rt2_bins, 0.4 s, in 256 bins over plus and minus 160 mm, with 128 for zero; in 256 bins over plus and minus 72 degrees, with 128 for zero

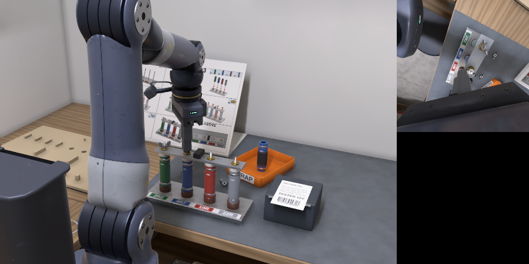R 406 24 170, 0 0 -100, 76 65 0, 0. Camera -504 -400 652, 84 36 -41, 40 -92 1

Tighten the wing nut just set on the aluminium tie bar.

0 142 134 135 128 128 128 213
